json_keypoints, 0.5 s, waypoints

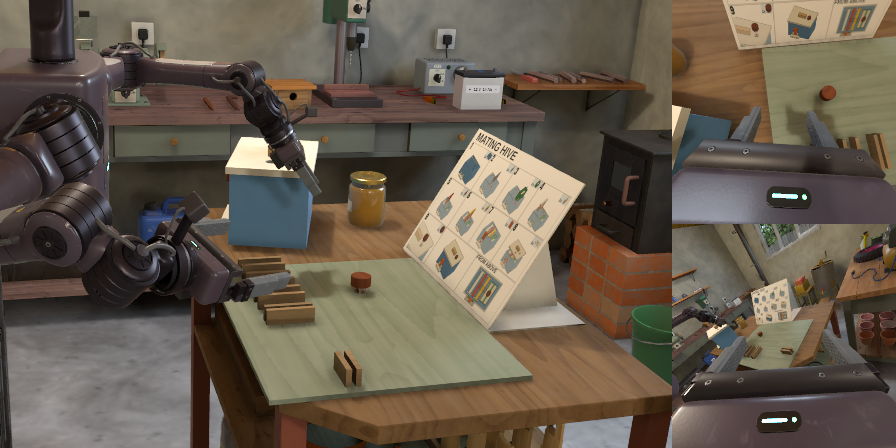R 322 -506 372, 76 63 -15, 56 -76 -34, 110. L 577 362 208, 57 -7 -82, -13 -99 0, 65. Base. Camera 175 -1636 792, 21 93 -31, 98 -21 5
{"right": {"points": [230.7, -581.8, 389.2, 286.4, -457.3, 394.0, 358.5, -555.7, 349.3]}, "left": {"points": [508.3, 370.9, 305.8, 571.3, 320.0, 207.7, 582.2, 403.9, 207.6]}, "base": [0.0, 0.0, 0.000]}

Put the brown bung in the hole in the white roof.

{"right": {"points": [230.7, -582.6, 388.7, 286.4, -458.1, 393.6, 358.6, -556.5, 348.8]}, "left": {"points": [546.4, 233.0, 238.9, 606.7, 185.0, 137.7, 614.4, 269.2, 137.7]}}
